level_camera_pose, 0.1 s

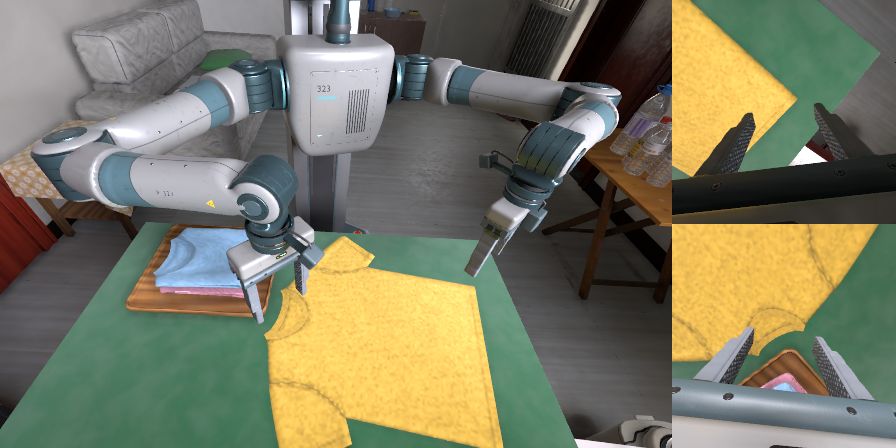R -80 500 311, 0 100 -1, -76 -1 -65, 84. L 339 481 414, 0 100 0, 77 0 64, 84. Camera 1372, 3 69 72, 100 -5 0
R480625328500600499424499435084 L585620354500600500577500564084

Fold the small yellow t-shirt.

R483628337501600500439501421074 L584626349500600501562500579074
